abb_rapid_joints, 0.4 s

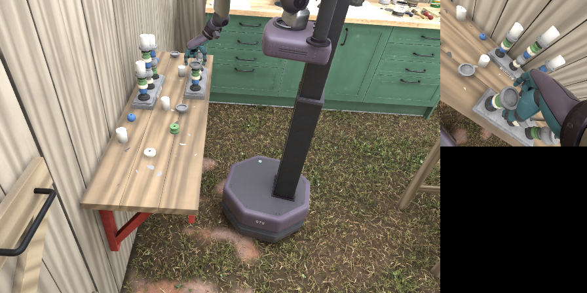R joints -25 56 -29 125 -39 -45 34, 462 34 974, 0 -1 -100, 94 35 -1, 43, tips 15 6 124, 15 87 125, 7 43 74, -10 40 66, -22 40 59. Torso joints 890. Base. Camera 33 1362 1625, 16 -75 -64, -97 -25 6
MoveAbsJ [-24.7,55.7,-29.3,125.0,-38.8,-44.6,34.0], vmax, fine, tool0;
g_MoveTo 43.5;
Set_thumb [15.2,6.5,124.2];
Set_index [14.6,86.5,125.4];
Set_middle [6.6,43.4,74.2];
Set_ring [-9.8,40.3,65.8];
Set_little [-21.6,39.5,59.4];
Set_torso [889.7];
Set_base [0.0,0.0,0.0];

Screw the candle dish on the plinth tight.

MoveAbsJ [-16.0,61.1,-33.8,106.5,-92.1,-65.7,23.2], vmax, fine, tool0;
g_MoveTo 42.9;
Set_thumb [14.3,6.8,124.1];
Set_index [14.6,86.4,125.4];
Set_middle [6.6,43.4,74.3];
Set_ring [-9.9,40.2,65.4];
Set_little [-21.9,39.7,58.9];
